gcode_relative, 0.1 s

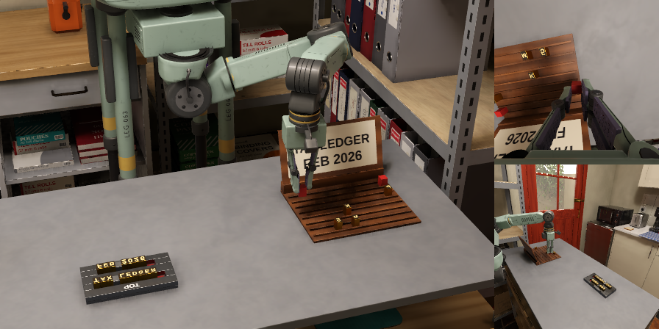R 615 139 93, 0 0 -100, -22 -98 0, 16. Base. Camera 1943 -467 998, -81 29 -51, 34 94 0

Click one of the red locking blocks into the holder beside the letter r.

G91 G1 X6.5 Y-17.9 Z2.4 A0.1 B0.1 C-4.1 S9.4
